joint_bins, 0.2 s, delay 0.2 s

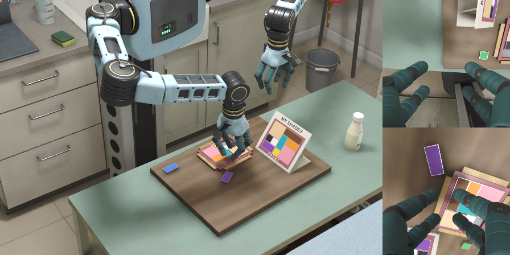R joints 85 36 -99 100 -95 78 53, 461 -109 85, -1 4 -100, -98 -19 0, 16, tips 19 -16 131, 19 16 131, -19 16 131, -19 -16 131. L joints 101 45 -101 117 -84 84 -26, 408 132 176, 0 0 -100, -13 -99 0, 45, tips 18 31 131, 19 -31 131, -19 -31 131, -19 30 131. Torso joints 636. Base. Camera 1294 -1113 1154, -56 56 -61, 71 71 0

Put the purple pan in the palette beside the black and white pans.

126 130 127 125 126 126 118 36 128 128 128 128 128 128 128 128 128 128 128 128 128 128 128 128 128 128 128 103 128 128 128 128 128 128 128 128 128 128 128 128 128 128 128 128
